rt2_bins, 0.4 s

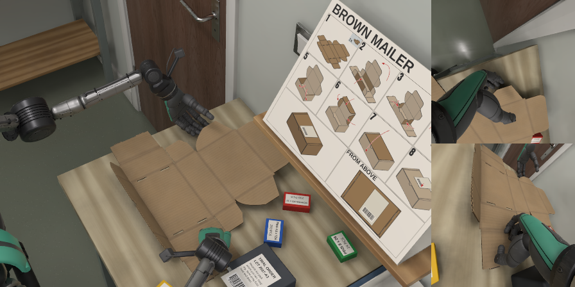R 533 -217 798, 2 0 -100, 50 87 1, 18, tips 17 24 106, 17 69 107, 6 44 75, -10 40 66, -21 39 60. L 744 140 859, 46 -80 -38, -9 -47 88, 80, tips 15 1 124, 21 -94 126, 4 -95 125, -13 -95 121, -27 -94 107. Base. Camera 153 -888 2083, 34 57 -74, 85 -52 -1

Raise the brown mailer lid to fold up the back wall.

0 128 128 128 128 128 128 195 128 127 128 127 130 129 128 128 128 128 128 128 128 128 128 123 114 136 121 106 118 42 128 128 128 128 128 128 128 128 128 128 128 128 128 128 128 128 128 128
